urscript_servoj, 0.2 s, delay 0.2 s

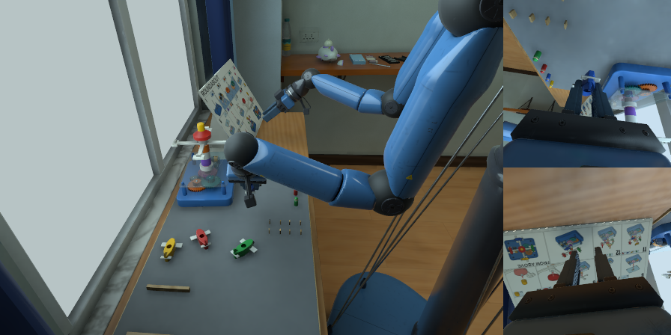R joints 13 11 89 32 -63 -44, 647 -237 968, 68 33 -66, -44 90 0, 30. L joints 17 4 107 36 -104 -74, 482 206 979, 22 -53 -82, 93 37 0, 22. Torso joints 778. Base. Camera 132 819 1502, 41 -73 -55, -88 -47 -4
servoj([0.2253, 0.1986, 1.5541, 0.5635, -1.0981, -0.7748]) # right
rq_move(175) # right
servoj([0.2964, 0.0663, 1.8730, 0.6240, -1.8211, -1.2910]) # left
rq_move(196) # left
set_torso([0.778])
set_base([0.000, 0.000, 0.0000])

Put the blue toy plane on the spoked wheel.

servoj([0.1653, 0.2151, 1.9205, 0.6348, -1.8916, -1.0434]) # left
rq_move(255) # left
set_base([0.000, 0.000, -0.0002])
